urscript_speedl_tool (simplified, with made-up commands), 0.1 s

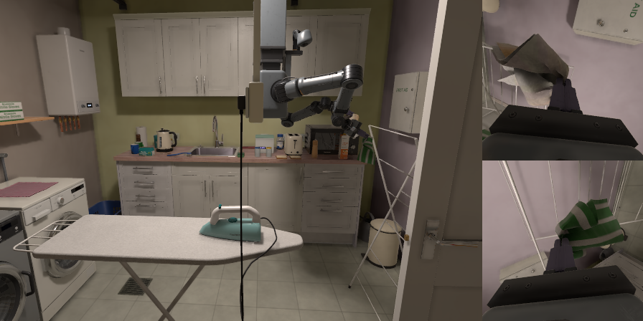R 746 241 1663, 87 48 8, -48 88 -5, 2. L 776 134 1987, 93 36 5, 36 -93 2, 4. Base. Camera 1497, 0 23 97, 100 0 0

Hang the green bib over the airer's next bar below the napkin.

right: speedl(in_tool([0.000, 0.000, 0.000, 0.00, 0.00, 0.00]), a=5)
right: rq_move(246)
left: speedl(in_tool([0.000, 0.000, 0.000, 0.00, 0.00, 0.00]), a=5)
left: rq_move(245)
set_base([-0.043, -0.251, 0.00])
